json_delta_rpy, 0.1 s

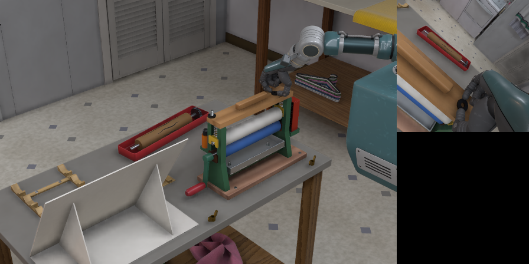R 612 -248 238, 0 0 -100, 99 12 0, 9, tips 17 28 106, 18 61 108, 6 43 73, -10 40 65, -21 39 59. Base. Camera -491 1057 1116, 64 -57 -51, -67 -74 -1

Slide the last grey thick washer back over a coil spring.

{"arm": {"grip": 0.00, "middle": {"middle_x": 0.0, "middle_y": 0.1, "middle_z": -1.2}, "ring": {"ring_x": 0.0, "ring_y": 0.0, "ring_z": -1.2}}}
